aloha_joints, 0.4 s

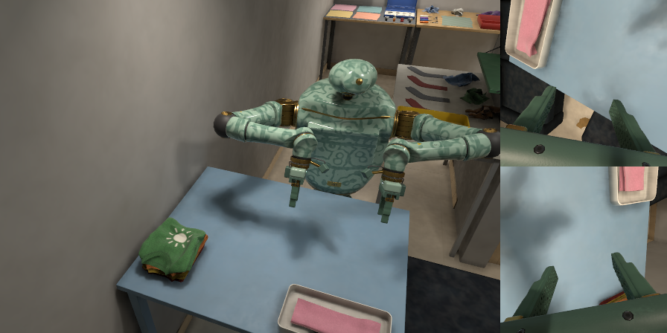R joints 116 38 -92 124 113 -110 32, 485 -137 217, 43 -5 -90, 90 0 43, 70. L joints 124 45 -102 125 108 -92 19, 492 157 216, 43 -5 -90, -90 -1 -43, 69. Torso joints 257. Base. Camera 1434 -48 1072, -78 -20 -60, -24 97 -2
[2.159, 0.789, -1.775, 2.184, 1.888, -1.603, 0.331, 0.63, 2.022, 0.669, -1.608, 2.164, 1.978, -1.915, 0.553, 0.64, 0.257, 0.000, 0.000, 0.000]

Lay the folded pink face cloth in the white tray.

[2.180, 0.799, -1.774, 2.210, 1.921, -1.614, 0.348, 0.63, 2.048, 0.684, -1.614, 2.192, 2.016, -1.926, 0.569, 0.63, 0.257, 0.000, 0.000, 0.000]
